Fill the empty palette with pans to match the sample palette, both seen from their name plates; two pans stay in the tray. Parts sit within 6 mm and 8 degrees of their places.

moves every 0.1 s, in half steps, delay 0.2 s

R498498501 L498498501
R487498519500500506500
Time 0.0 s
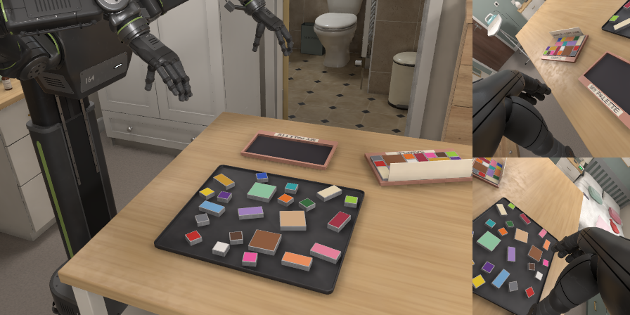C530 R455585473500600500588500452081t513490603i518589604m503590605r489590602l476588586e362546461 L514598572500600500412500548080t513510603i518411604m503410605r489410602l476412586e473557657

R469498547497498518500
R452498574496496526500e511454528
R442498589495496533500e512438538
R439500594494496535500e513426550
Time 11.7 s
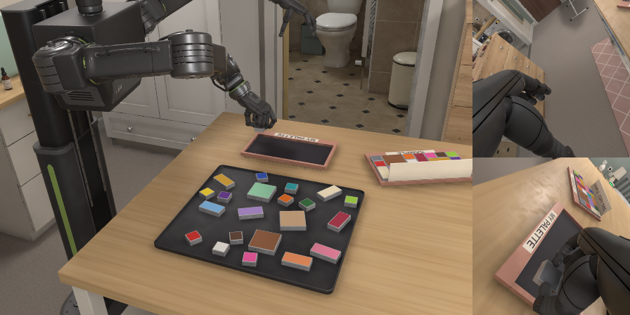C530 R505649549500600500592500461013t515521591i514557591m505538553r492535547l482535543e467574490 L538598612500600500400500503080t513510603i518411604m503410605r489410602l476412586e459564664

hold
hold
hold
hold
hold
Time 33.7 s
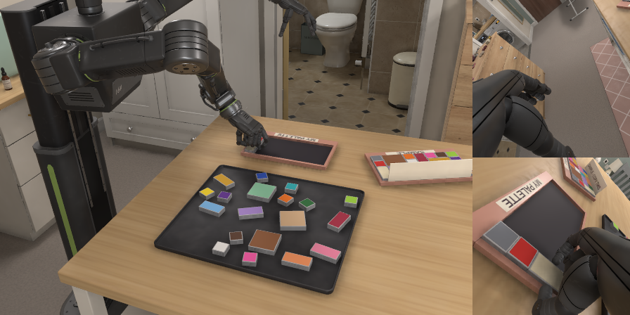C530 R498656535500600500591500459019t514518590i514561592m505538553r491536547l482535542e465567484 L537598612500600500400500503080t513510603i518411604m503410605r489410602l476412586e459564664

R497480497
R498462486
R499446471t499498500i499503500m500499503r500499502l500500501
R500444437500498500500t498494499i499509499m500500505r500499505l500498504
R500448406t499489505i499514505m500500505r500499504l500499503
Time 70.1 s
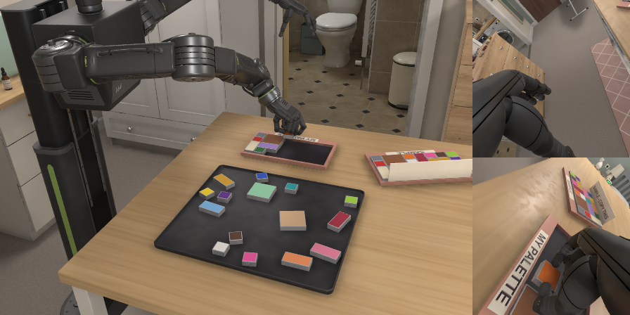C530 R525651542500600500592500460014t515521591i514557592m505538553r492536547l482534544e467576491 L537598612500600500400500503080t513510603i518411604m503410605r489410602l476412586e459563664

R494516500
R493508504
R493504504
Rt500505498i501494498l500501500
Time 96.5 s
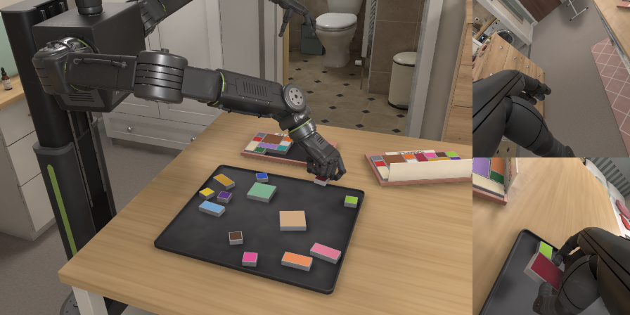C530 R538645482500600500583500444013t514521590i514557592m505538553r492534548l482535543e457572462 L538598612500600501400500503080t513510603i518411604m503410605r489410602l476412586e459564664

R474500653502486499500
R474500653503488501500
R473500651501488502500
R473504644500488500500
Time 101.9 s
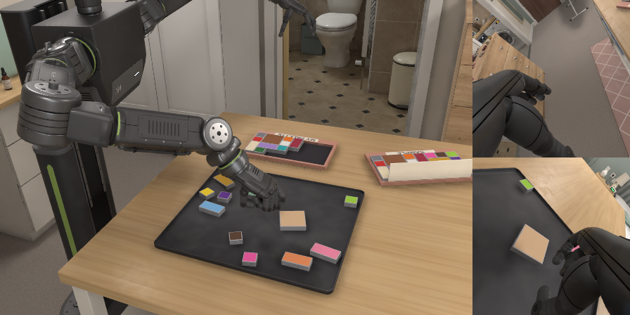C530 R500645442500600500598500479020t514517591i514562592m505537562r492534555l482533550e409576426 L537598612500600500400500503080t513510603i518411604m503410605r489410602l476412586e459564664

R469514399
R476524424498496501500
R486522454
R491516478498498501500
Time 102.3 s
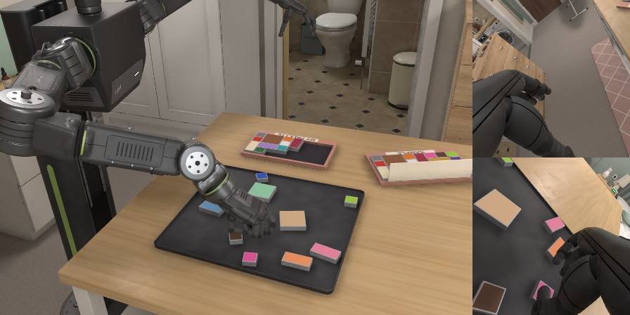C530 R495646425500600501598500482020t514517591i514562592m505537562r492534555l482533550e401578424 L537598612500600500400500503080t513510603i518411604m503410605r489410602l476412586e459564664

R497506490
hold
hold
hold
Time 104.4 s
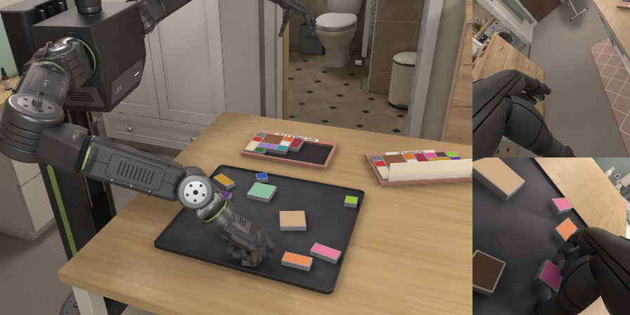C530 R494656423500600500599500483020t514517591i514562592m505537562r492534555l482533550e404580425 L537598612500600500400500503080t513510603i518411604m503410605r489410602l476412586e459564664

Rt500505500i500495500
Ri500495500
Ri501495500
Rt500499499i501498499
Rt500501498i501496498m500500499r500500499l500500499
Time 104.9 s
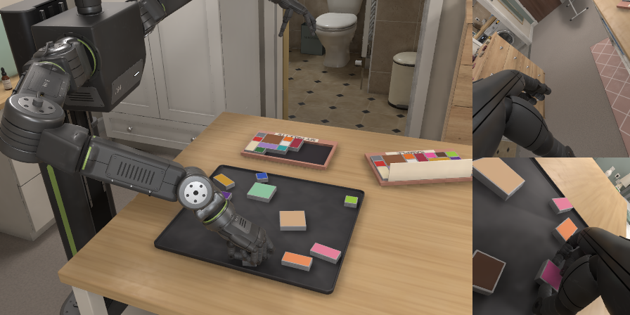C530 R494657423500600500599500483014t514521591i514558592m505537562r492534555l482533550e404580425 L537598612500600500400500503080t513510603i518411604m503410605r489410602l476412586e459564664

Rt501505497i501494497m500500497r500500497l500500498
hold
R497498499t501507499i501493498m500500497l501500498
R497488499m500500497r500500498l501500498
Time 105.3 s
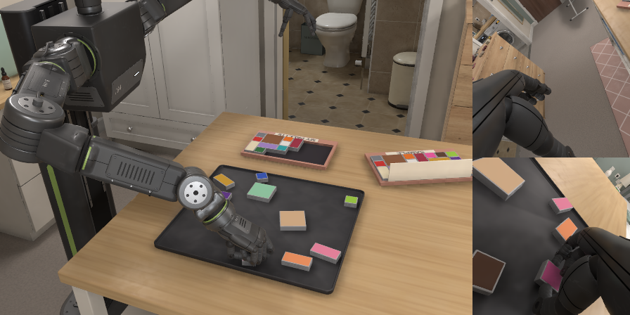C530 R494657423500600500599500483013t514521590i515557591m505537560r492534553l482533549e404580425 L537598612500600500400500503080t513510603i518411604m503410605r489410602l476412586e459564664

R500474500502502499500r500500498
R503458510t500507498m500500497r499500498l500500498
R510446524
R519444555500504500500m500500498r500500498l500500498
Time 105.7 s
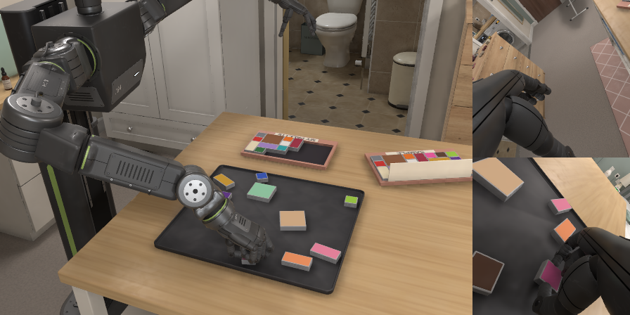C530 R494654423500600500598500483013t515521591i515556592m505537557r492534551l483533547e403580424 L537598612500600500400500503080t513510603i518411604m503410605r489410602l476412586e459564664

R532450584500506500500m500500498r500501498
R541466611500508500500e552478511
R550480627500508500500
R550494635500508500500m500501499r500501499l500501499
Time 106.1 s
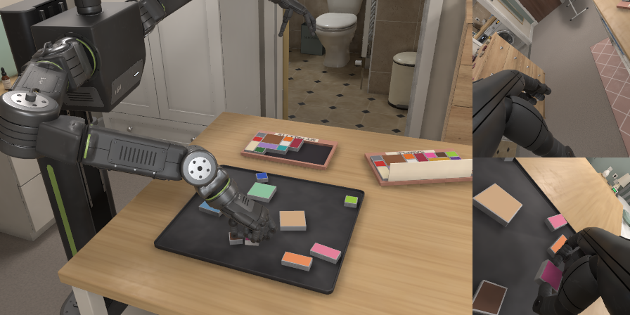C530 R498646432500600500598500480013t514521591i515556592m505537554r492534549l482533545e406577425 L537598612500600501400500503080t513510603i518411604m503410605r489410602l476412586e459564664

R551498639500508500500
R551500639
R552498641501508497500e605492549
R550500642r499501499l500501499
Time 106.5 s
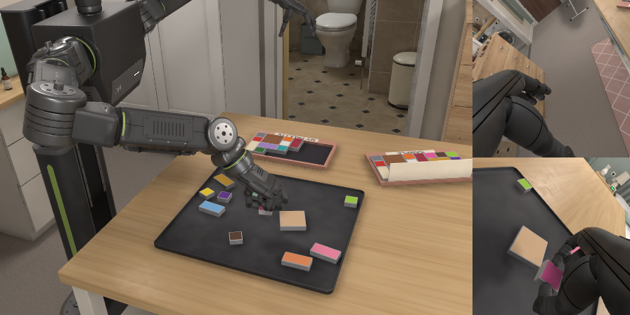C530 R506645453499600500597500476013t514521591i515556592m505538553r492535548l482534544e420575430 L537598612500600501400500503080t513510603i518411604m503410605r489410602l476412586e459564664

R551500643501508497500
R552500641501508497500
R550500642502508499500
R552498641500508500500
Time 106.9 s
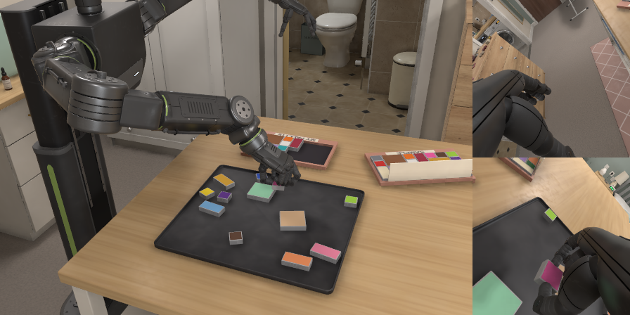C530 R514645475500600500596500472013t514521591i515556592m505538553r491536547l482535543e437575439 L538598612500600501400500503080t513510603i518411604m503410605r489410602l476412586e459564664

R550498642500508500500
R550498642499508498500e589504613
R550498642501508497500
R550500642501508497500
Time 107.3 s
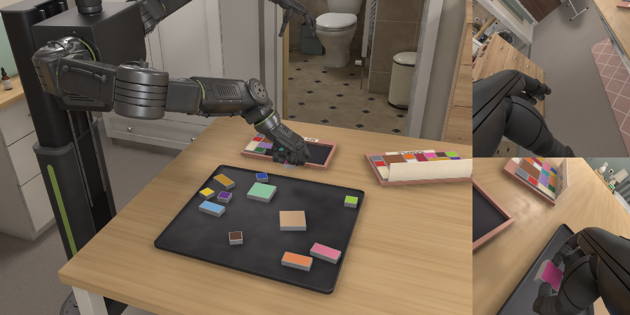C530 R523645498499600500595501468013t514521591i515556592m505538553r491536547l482535543e452576455 L538598612500600501400500503080t513510603i518411604m503410605r489410602l476412586e459564664

R547500640
R546504635499506498500
R542508623499508498500
R532522597
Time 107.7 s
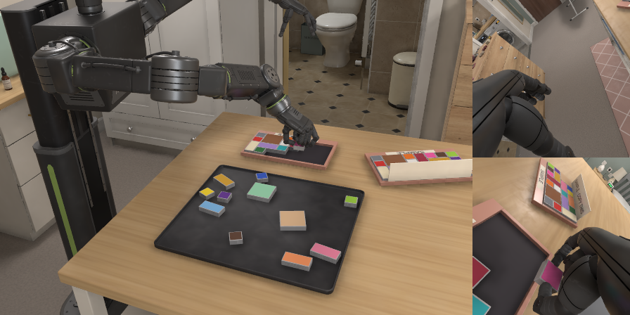C530 R531645520500600500593500464013t514521591i515556592m505538553r491536547l482535543e463578474 L538598612500600501400500503080t513510603i518411604m503410605r489410602l476412586e459564664

R523532566501506497500
R511528536
R505518515
hold
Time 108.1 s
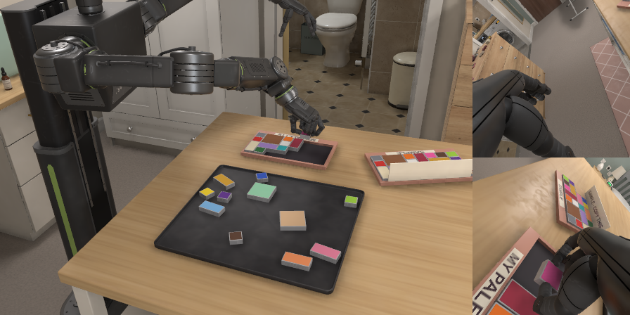C530 R537649535500600500592500461014t514521591i515556592m505538553r491536547l482535543e467583489 L538598612500600500400500503080t513510603i518411604m503410605r489410602l476412586e459564664

hold
hold
hold
hold
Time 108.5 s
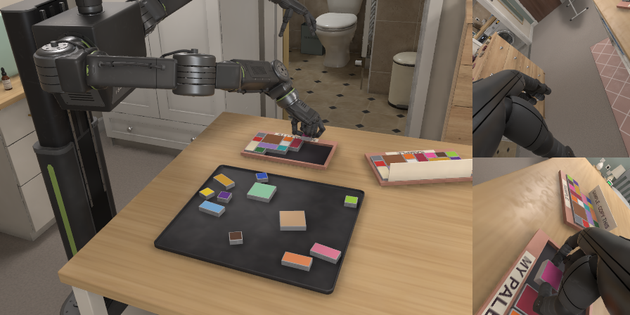C530 R537650536500600500592500460014t514521591i515556592m505538553r491536547l482535543e467584490 L538598612500600500400500503080t513510603i518411604m503410605r489410602l476412586e459564664

hold
R497496497
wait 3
R499508498500502500500
R499518498
R499524498
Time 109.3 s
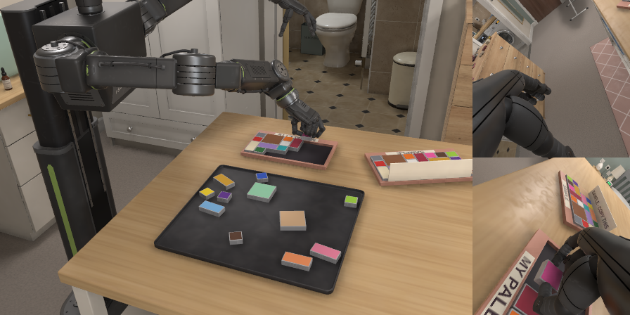C530 R537650536501600500592500460014t514521591i515557592m505538553r491536547l482535543e467584490 L537598612500600500400500503080t513510603i518411604m503410605r489410602l476412586e459564664

R497522499
R496514501
R493508504500500500500
hold
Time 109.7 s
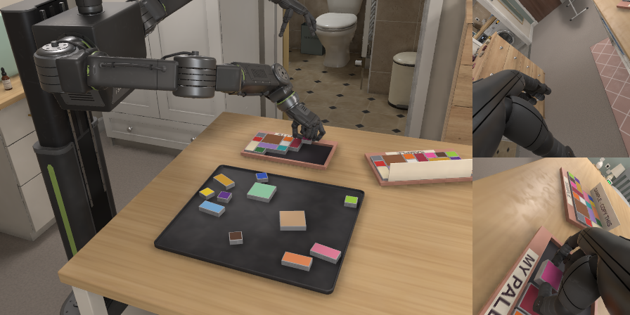C530 R537653536500600500591500459014t514521591i515556592m505538553r491536547l482535543e467586491 L538598612500600500400500503080t513510603i518411604m503410605r489410602l476412586e459564664

R494502502t501505498i500495498
Rt500502499i500498499
R497500499t500499500i500501500
Rt500498500
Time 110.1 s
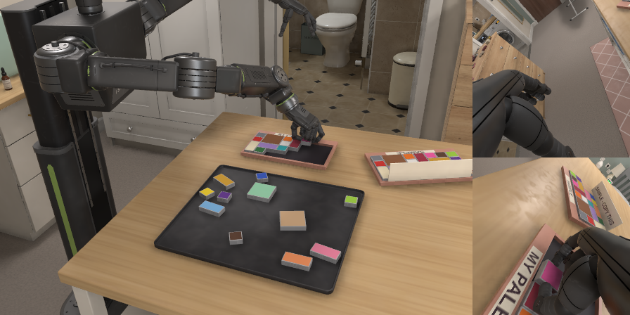C530 R537654537500600500591500459014t514521591i514557592m505538553r491536547l482535543e467586491 L538598612500600500400500503080t513510603i518411604m503410605r489410602l476412586e459564664

Rt499497500i500501500
Rt500497500i500502500
Rt500497500
Rt500497501i500502500
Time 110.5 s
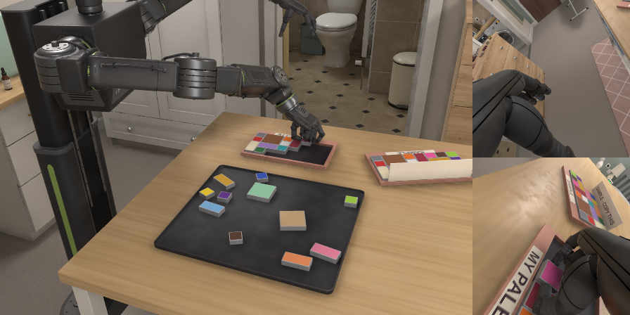C530 R537654537500600500591500459017t514519590i514559592m505538553r491536547l482535543e467586491 L537598612500600500400500503080t513510603i518411604m503410605r489410602l476412586e459564664

hold
hold
Rt500499500
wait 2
R497490499
R497478497
R491460486500498500500t500501500m500499502r500500501l500500501
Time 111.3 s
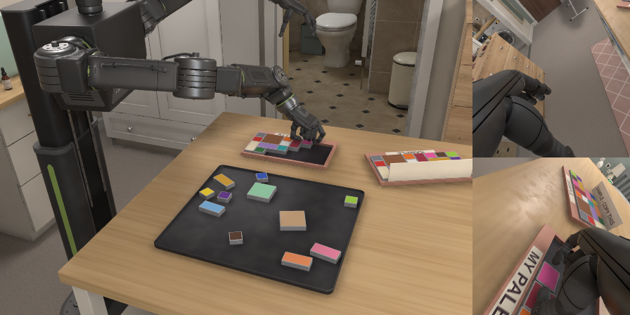C530 R537654537500600500591500459021t514516591i514561592m505538553r491536547l482535543e467586491 L538598612500600500400500503080t513510603i518411604m503410605r489410602l476412586e459564664

R483450472500496500500i500501500m500499505r500500503l500499503
R467452441500492500500r500499503
R455460414500488500500m500500505r500498505l501498504
R443474390500484500500m500500505r500500503l500500503
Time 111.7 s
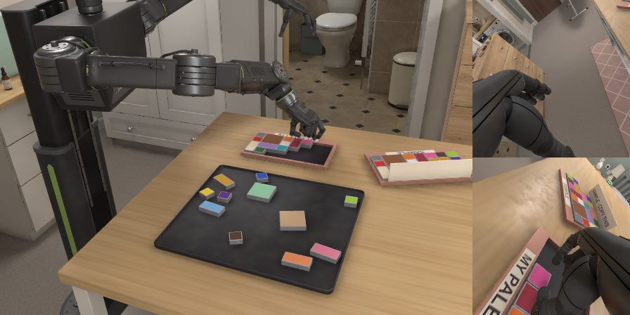C530 R536649535500600500592500461020t514517591i514561592m505537556r491535549l481534545e466581485 L538598612500600500400500503080t513510603i518411604m503410605r489410602l476412586e459564664

R434486376501482502500r500500503
R430494369501482502500l500500501
R429498365501482502500r500500502l501500501
R427500366501482502500
